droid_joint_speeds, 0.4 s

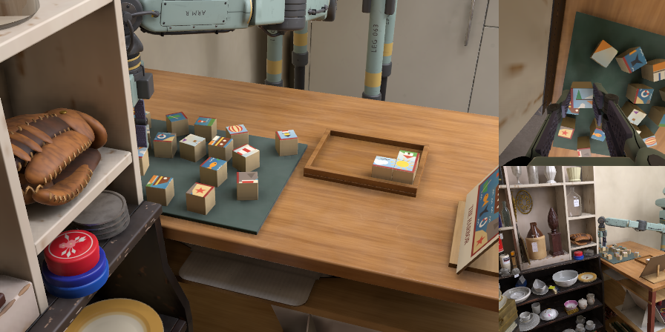R joints -10 104 90 45 80 99 41, 884 -155 103, 0 0 -100, -97 -22 0, 37. Torso joints 580. Base. Camera 1742 383 657, -80 -30 -52, -34 94 -1

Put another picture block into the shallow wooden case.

[-0.78, 0.06, -0.17, 0.93, -0.13, -0.02, -0.04, 0.73, 0.000, 0.000, 0.000, 0.000]
